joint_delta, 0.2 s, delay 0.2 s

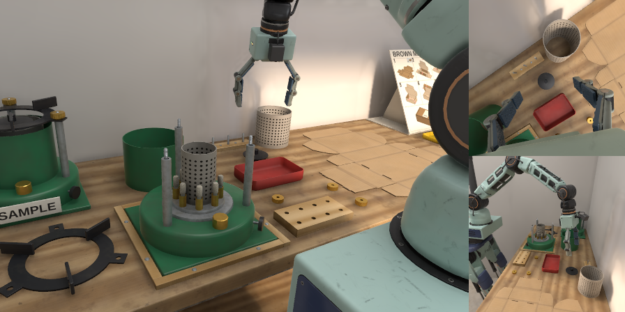R joints -2 47 -30 75 27 52 -13, 662 -186 160, 21 -8 -98, -32 -95 1, 120. Torso joints 407. Base. Camera -112 361 398, 79 -48 -39, -50 -87 5

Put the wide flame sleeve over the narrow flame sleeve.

R603626517289538540443500 B500500500
